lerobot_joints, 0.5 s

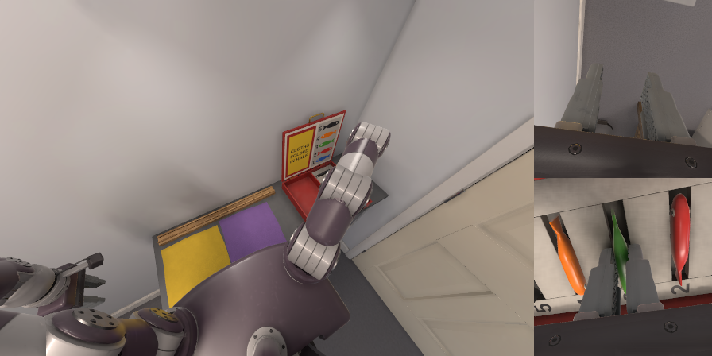R joints 61 50 21 75 0 34 -151, 287 -595 48, 0 0 -100, -100 0 0, 13. L joints 41 4 13 131 0 33 49, 260 358 218, -1 -1 -100, -100 0 1, 38. Torso joints 770. Base. Camera 7 -36 797, 53 -28 -80, -47 -88 0
{"right_j1.pos": 60.9, "right_j2.pos": 49.7, "right_j3.pos": 20.8, "right_j4.pos": 75.0, "right_j5.pos": 0.2, "right_j6.pos": 34.4, "right_j7.pos": -150.9, "right_grip.pos": 13, "left_j1.pos": 40.5, "left_j2.pos": 3.9, "left_j3.pos": 13.3, "left_j4.pos": 130.8, "left_j5.pos": 0.1, "left_j6.pos": 32.6, "left_j7.pos": 49.4, "left_grip.pos": 40, "t1.pos": 769.7, "forward.pos": 0.0, "left.pos": 0.0, "turn_left.pos": 0.0}

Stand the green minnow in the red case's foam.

{"right_j1.pos": 61.0, "right_j2.pos": 51.5, "right_j3.pos": 20.8, "right_j4.pos": 73.6, "right_j5.pos": 0.2, "right_j6.pos": 34.0, "right_j7.pos": -151.0, "right_grip.pos": 25, "left_j1.pos": 40.5, "left_j2.pos": 3.9, "left_j3.pos": 13.3, "left_j4.pos": 130.8, "left_j5.pos": 0.0, "left_j6.pos": 32.6, "left_j7.pos": 49.4, "left_grip.pos": 40, "t1.pos": 769.6, "forward.pos": 0.0, "left.pos": 0.2, "turn_left.pos": 0.0}
